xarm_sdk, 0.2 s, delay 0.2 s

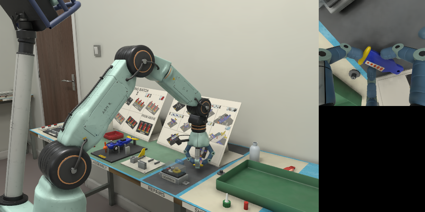R 505 -80 31, 1 0 -100, 86 50 0, 34, tips 0 -25 132, 22 12 132, -22 12 132. Base. Camera -395 -713 518, 71 67 -21, 68 -73 -2
arm.set_servo_cartesian([505.2, -80.0, 30.6, 179.8, 0.3, 120.2])
arm.set_gripper_position(205)
arm.move_thumb(0.0, -25.3, 131.8)
arm.move_index(22.1, 12.2, 132.0)
arm.move_middle(-21.7, 12.0, 132.0)
base.move(0.0, 0.0, 0.0)

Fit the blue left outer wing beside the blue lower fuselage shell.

arm.set_servo_cartesian([505.2, -78.6, 40.6, 179.8, 0.3, 120.2])
arm.set_gripper_position(115)
arm.move_thumb(0.0, -23.6, 130.9)
arm.move_index(18.2, 10.1, 129.7)
arm.move_middle(-17.8, 10.8, 130.0)
base.move(0.1, -0.2, 0.0)
